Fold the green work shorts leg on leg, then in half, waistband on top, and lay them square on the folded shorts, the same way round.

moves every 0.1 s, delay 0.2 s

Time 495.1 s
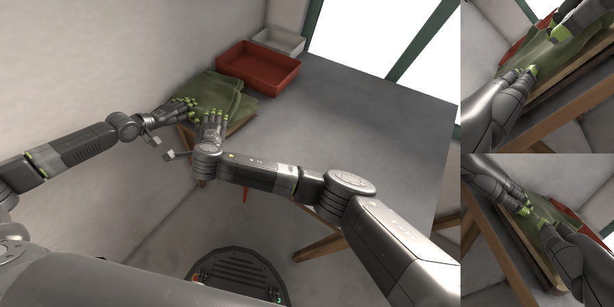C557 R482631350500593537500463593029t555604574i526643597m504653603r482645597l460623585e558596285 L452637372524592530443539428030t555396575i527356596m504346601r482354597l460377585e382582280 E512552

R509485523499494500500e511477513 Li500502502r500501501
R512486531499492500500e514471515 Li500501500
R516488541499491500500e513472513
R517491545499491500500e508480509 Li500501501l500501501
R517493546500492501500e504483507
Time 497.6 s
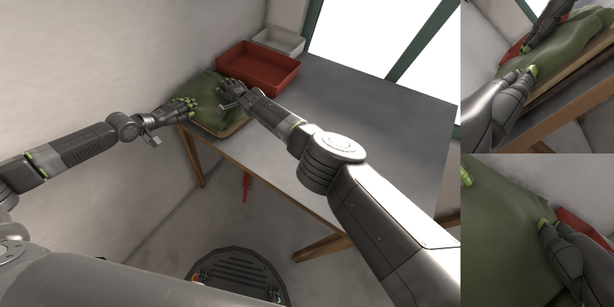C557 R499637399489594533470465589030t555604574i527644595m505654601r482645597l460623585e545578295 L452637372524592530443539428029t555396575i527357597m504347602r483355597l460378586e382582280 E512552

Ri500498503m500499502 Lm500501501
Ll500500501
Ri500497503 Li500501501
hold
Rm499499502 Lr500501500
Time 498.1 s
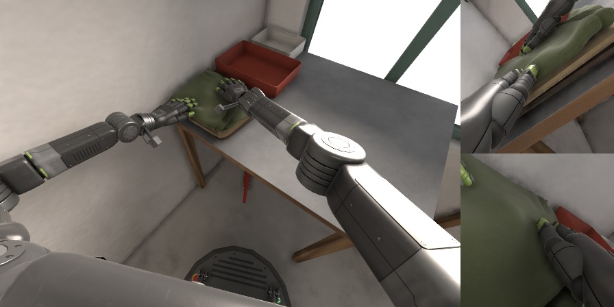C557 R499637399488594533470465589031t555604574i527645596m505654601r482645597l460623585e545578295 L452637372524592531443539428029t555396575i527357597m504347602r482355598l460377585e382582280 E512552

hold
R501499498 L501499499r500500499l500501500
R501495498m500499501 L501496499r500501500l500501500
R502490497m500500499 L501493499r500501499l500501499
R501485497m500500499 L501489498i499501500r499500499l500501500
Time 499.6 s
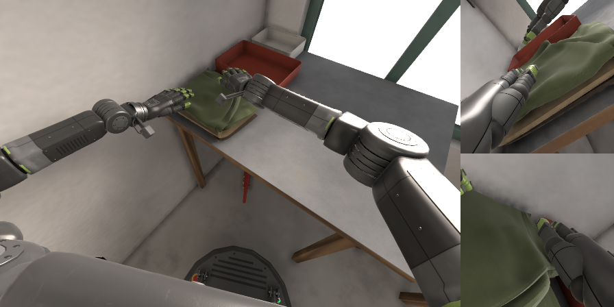C557 R503619389490594533471465589030t555604574i527644597m504653602r482645597l460623585e571574295 L451625370523593530443538427030t555396575i527357597m504347602r482355597l460378585e378575278 E512552

R527489450500503500500 L494485482
R528493452499504500500 L494488482500499500500
R528494453499504500500 L495490482
R529494453500504500500e535501475 L495490481500499500500
R528496454500503500500e533500475 L495491481500499500500
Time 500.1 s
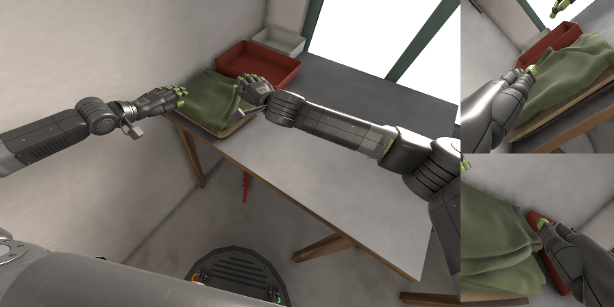C557 R518611363491593535477464590030t555604574i527644597m504653602r482645597l460623585e598575283 L447617362522593530444538426030t555396575i527357597m504347602r482355597l460377585e372566271 E512552

R528497456500503500500e531500474 L495492481
R526499458500503500500e527502474 L495494482500499500500
R525499461500503500500e525500473 L496494483500499500500
R523500464500503500500 L496496484
R522500468499503500500 L496497486500499500500
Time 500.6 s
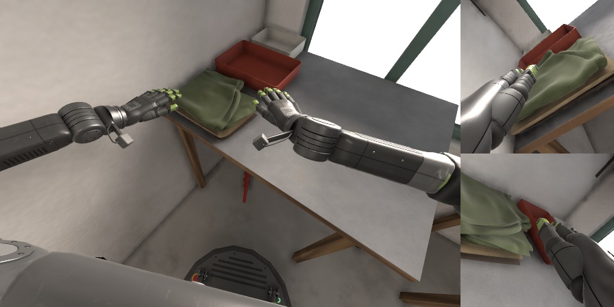C557 R530609343493593537482462591030t555604574i527644597m504653602r482645597l460623585e613575270 L444613353522593531446538425030t555396575i527357597m504347602r482355597l460377585e368556266 E512552

R517500474499502500500 L497498488
R510499486 L499499492
R504500495
hold
R501500500
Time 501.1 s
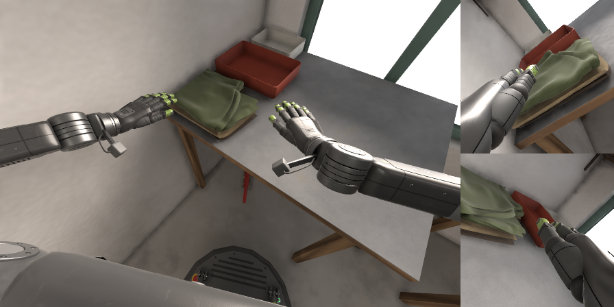C557 R538609331494593537486462591030t555604574i527644597m504653602r482645597l460623585e619576262 L443613348522592531447538425030t555396575i527357597m504347602r482355597l460377585e367550264 E512552

hold
L502495498
L504490496500499500500
L507485494
L508483493500499501500
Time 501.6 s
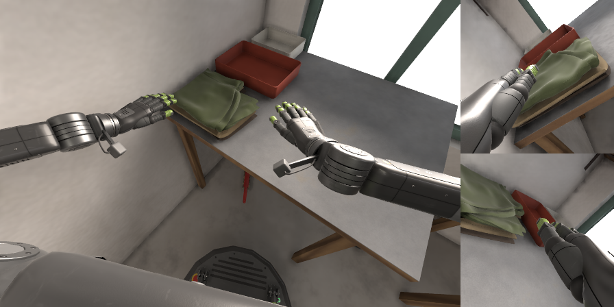C557 R538609331494593537485463592030t555604574i527644597m504653602r482645597l460623585e620575262 L443613348522593531447538424030t555396575i527357597m504347602r482355597l460377585e367550264 E512552

L509480492
L509478491500499500500
L509478491500498500500
L509480491
L509482492
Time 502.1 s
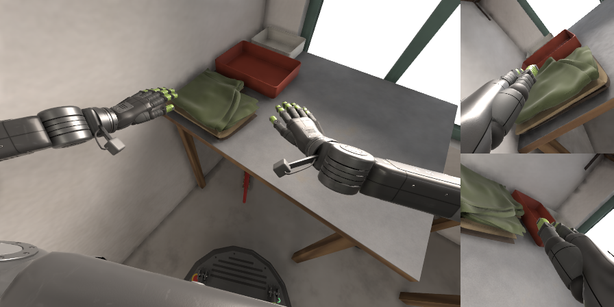C557 R538609331494593537485463592030t555604574i527644597m504653602r482645597l460623585e619575262 L446604345521593531448538424030t555396575i527357597m504347602r482355597l460377585e367546262 E512552

L507485493
L505490495500499500500
hold
L501498500500500500500
hold
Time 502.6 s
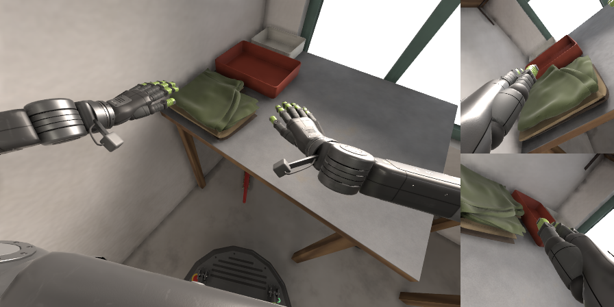C557 R538609331494593537485463592030t555604574i527644597m504653602r482645597l460623585e619575262 L449597341520593532449538423030t555396575i527357597m504347602r482355597l460377585e367542261 E512552

hold
hold
L501499499
hold
hold
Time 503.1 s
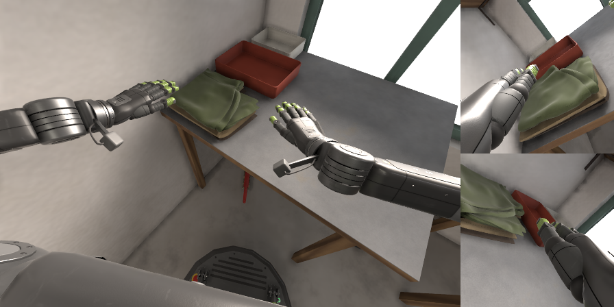C557 R538609331494593537485463592030t555604574i527644597m504653602r482645597l460623585e619575262 L449597341520593532449538423030t555396575i527357597m504347602r482355597l460377585e367542261 E512552

hold
hold
hold
hold
hold
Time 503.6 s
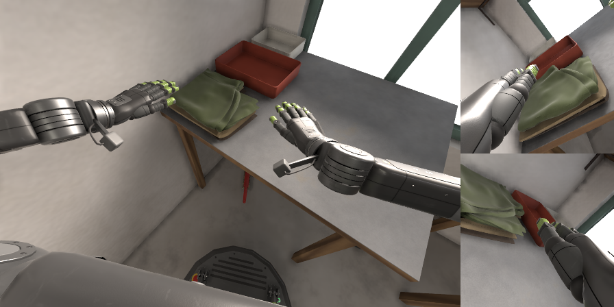C557 R538609331494593537485463592030t555604574i527644597m504653602r482645597l460623585e619575262 L449597341520593532449538423030t555396575i527357597m504347602r482355597l460377585e367542261 E512552

done
